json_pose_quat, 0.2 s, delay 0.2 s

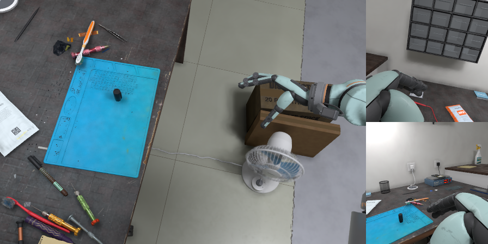R 187 -449 965, 67 40 -62, 61 -78 16, 81, tips 13 -10 103, 18 89 104, 3 90 105. L 514 57 1069, 36 -75 -56, -91 -42 -3, 81, tips 13 10 103, 18 -89 104, 3 -89 105. Camera 309 -54 1591, 2 -45 -89, -98 -20 8
{"right": {"position": [0.187, -0.449, 0.965], "rotation": [0.073, -0.840, -0.326, -0.429], "gripper": 0.081, "thumb": [0.013, -0.010, 0.103], "index": [0.018, 0.089, 0.104], "middle": [0.003, 0.090, 0.105]}, "left": {"position": [0.514, 0.057, 1.069], "rotation": [0.241, 0.740, -0.481, 0.403], "gripper": 0.081, "thumb": [0.013, 0.010, 0.103], "index": [0.018, -0.089, 0.104], "middle": [0.003, -0.089, 0.105]}}

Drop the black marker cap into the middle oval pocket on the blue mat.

{"right": {"position": [0.187, -0.449, 0.930], "rotation": [0.073, -0.839, -0.326, -0.429]}, "left": {"position": [0.513, 0.057, 1.035], "rotation": [0.241, 0.740, -0.481, 0.404]}}
